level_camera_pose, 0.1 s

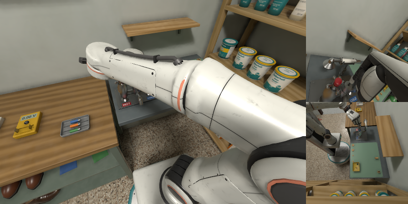R -99 381 523, 4 94 33, 34 -33 88, 0, tips 30 62 114, 24 69 177, 9 62 105, -14 57 94, -32 55 85. Base. Head -17 49. Camera 1416, 0 75 66, 100 0 0
R475595381504594533534467588000t500500500i500500500m500500500r500500500l500500500 B500500500 E500500

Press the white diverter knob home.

R475596381505595531534469589000
